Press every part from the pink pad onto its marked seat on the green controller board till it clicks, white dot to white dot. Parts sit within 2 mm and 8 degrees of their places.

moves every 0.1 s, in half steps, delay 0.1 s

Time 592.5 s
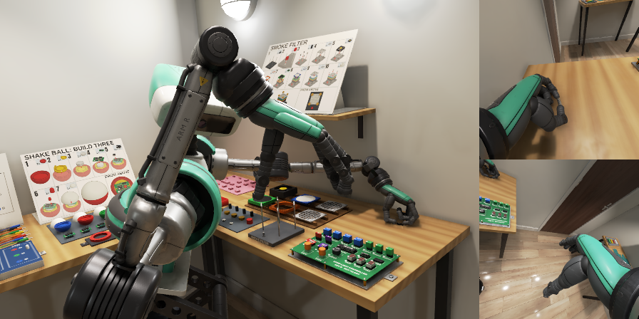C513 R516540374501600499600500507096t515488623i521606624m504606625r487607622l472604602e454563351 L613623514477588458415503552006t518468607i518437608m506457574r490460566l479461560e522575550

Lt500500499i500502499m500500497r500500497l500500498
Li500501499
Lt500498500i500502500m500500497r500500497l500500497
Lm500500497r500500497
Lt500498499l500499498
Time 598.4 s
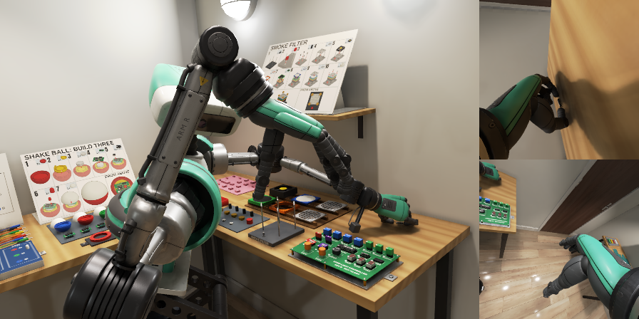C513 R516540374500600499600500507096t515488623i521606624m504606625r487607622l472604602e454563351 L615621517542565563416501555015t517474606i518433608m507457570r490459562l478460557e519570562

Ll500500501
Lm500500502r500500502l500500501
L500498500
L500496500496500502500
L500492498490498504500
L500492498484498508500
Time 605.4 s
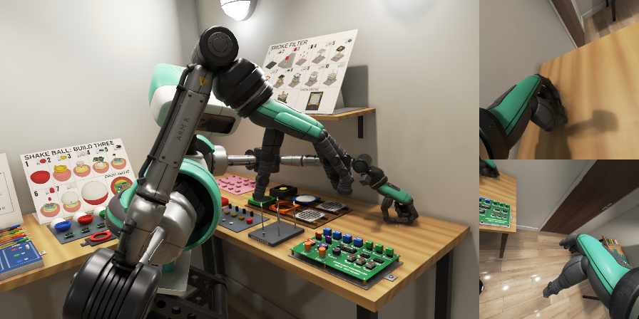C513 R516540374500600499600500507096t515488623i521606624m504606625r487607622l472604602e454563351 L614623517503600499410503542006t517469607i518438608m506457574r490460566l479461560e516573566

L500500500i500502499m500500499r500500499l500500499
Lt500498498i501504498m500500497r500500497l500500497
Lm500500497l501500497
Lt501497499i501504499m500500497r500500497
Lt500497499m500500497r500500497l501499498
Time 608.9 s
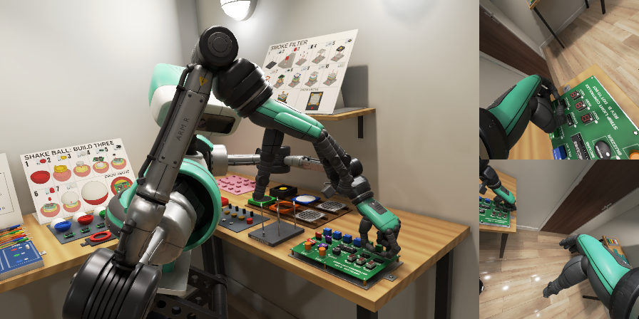C513 R516540374501600499600500507096t515488623i521606624m504606625r487607622l472604602e454563351 L575613453498600504436496577007t518469607i518438608m506456565r490459558l478459552e524568546

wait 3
L500502500500500502500
L500508500498500502500
L500510500
L500508500
hold
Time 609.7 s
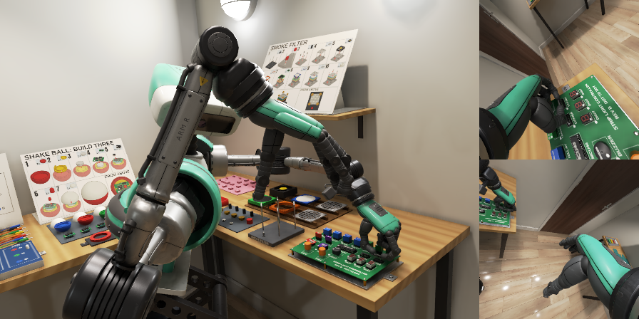C513 R516540374500600499600500507096t515488623i521606624m504606625r487607622l472604602e454563351 L575615453497600503436496577007t518469607i518438608m506456565r490459558l478459552e523569546

L500500500
hold
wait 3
L500500500500498502500
hold
L500500500500500500500
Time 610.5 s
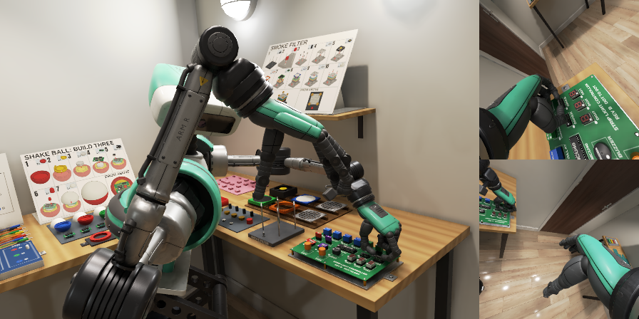C513 R516540374500600499600500507096t515488623i521606624m504606625r487607622l472604602e454563351 L575615453496600503435495576007t518469607i518438608m506456565r490459558l478459552e524570546

L500502500
hold
hold
L500500500
Lt501497498i500504498r500499499
hold
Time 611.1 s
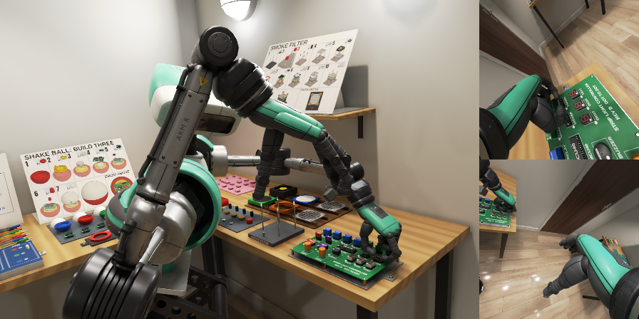C513 R516540374500600499600500507096t515488623i521606624m504606625r487607622l472604602e454563351 L575616453496600503436495576007t518469607i518438608m506456565r490459558l478459552e523570546

hold
hold
L500500500
hold
hold
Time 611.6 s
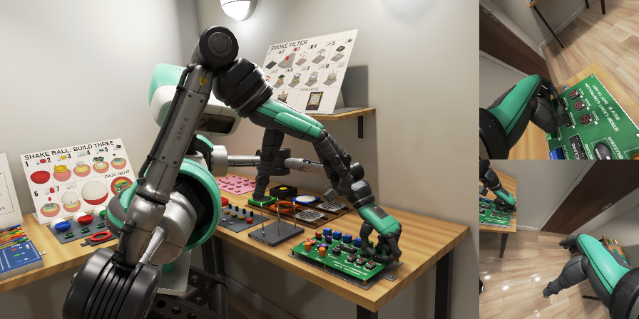C513 R516540374500600499600500507096t515488623i521606624m504606625r487607622l472604602e454563351 L575616453496600503436495576007t519469607i518439608m506456565r490458557l478459552e523570546

L498502500
Le500494502
hold
hold
hold
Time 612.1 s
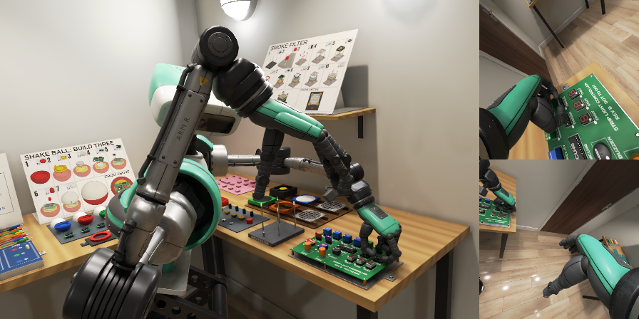C513 R516540374500600499600500507096t515488623i521606624m504606625r487607622l472604602e454563351 L575616453496600503436495576007t519469606i518438608m506456565r490458557l478459552e524569546

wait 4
Lt500498499
Lt500499500i500501500
Lt500501500i500499500
Lt500502500i500498500
Lt500502500i500497500
Lm500501503r500500502l500500502
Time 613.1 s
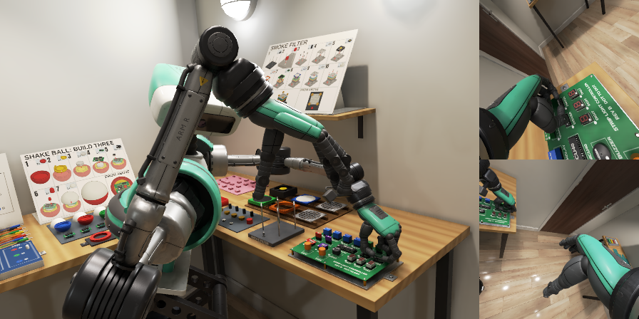C513 R516540374500600499600500507096t515488623i521606624m504606625r487607622l472604602e454563351 L575616453496600503436495576009t518470607i518437608m506456565r490458557l478459552e524569546

Lt499502500i499497500m500501506
Lm500500506r500502506l500501505
Lm500500505r500501504l500501503
Lm500500503r500499503l500500503
Li500500499m500500502r500500502
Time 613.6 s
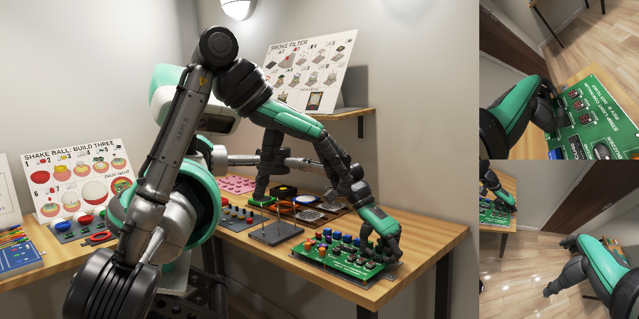C513 R516540374500600499600500507096t515488623i521606624m504606625r487607622l472604602e454563351 L575616453496600503436495576012t518472607i517433608m506457572r490459563l478460557e523569546

L500494500r500500502l501500502
L500490500m500500501
L500490500r500500501
L500492500t500497500i500503500r500501501l500501501
L498494502498500498500t500495500i501505500r500501501
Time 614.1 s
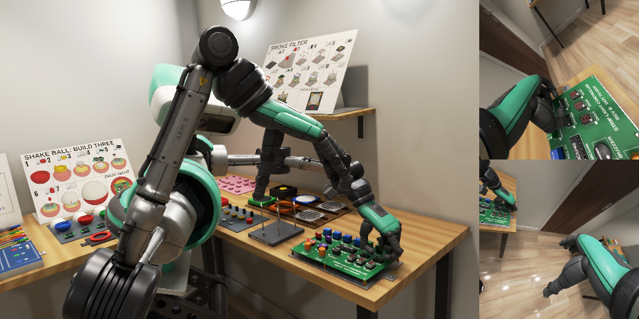C513 R516540374501600499600500507096t515488623i521606624m504606625r487607622l472604602e454563351 L575615453496600503436496576012t517472607i517434608m506457574r490459565l479460559e524569546

L498496502496500496500
L498498502494500494500i501505500
L500500502496500494500i500505500
L500502500498500496500t500498500i500505500
Lt500497500
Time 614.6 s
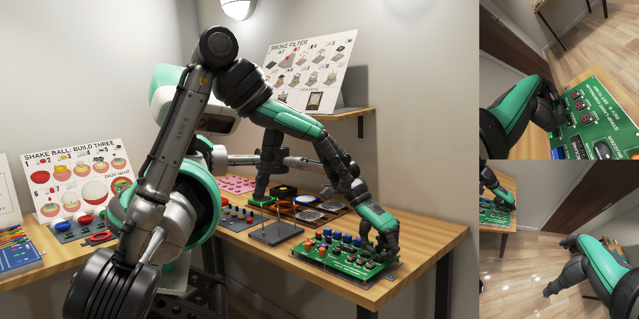C513 R516540374500600499600500507096t515488623i521606624m504606625r487607622l472604602e454563351 L575614453501600499436501577003t517467607i518441608m506457574r490460566l478461560e523569549

Lt500497500
Lt500497500
L500502502t500501499
L500506502t501499498i501504498m500500499r500500499l501500499
L498512500t500501500i500501500m500500501r500500501l501500500
